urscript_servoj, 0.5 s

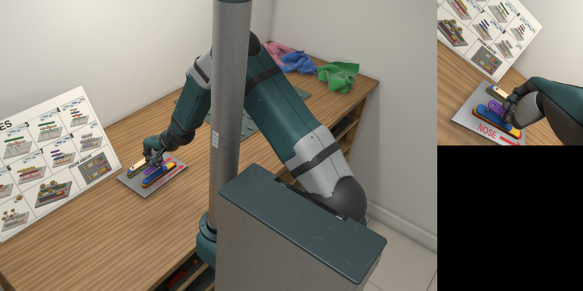R joints -84 48 106 -16 2, 107 591 78, -1 8 -100, 13 99 7, 5, tips 15 38 123, 23 55 124, 7 60 125. Torso joints 720. Base. Camera -465 -149 924, 59 49 -64, 66 -75 3
servoj([-1.4637, 0.8416, 1.8577, -0.2778, 0.0279])
rq_move(242)
set_thumb([0.015, 0.038, 0.123])
set_index([0.023, 0.055, 0.124])
set_middle([0.007, 0.060, 0.125])
set_torso([0.720])
set_base([0.000, 0.000, 0.0000])

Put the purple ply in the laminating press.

servoj([-1.4633, 0.8519, 1.8538, -0.2825, 0.0280])
rq_move(255)
set_thumb([0.017, 0.053, 0.118])
set_index([0.022, 0.051, 0.122])
set_middle([0.006, 0.052, 0.121])
set_base([0.000, 0.000, -0.0006])
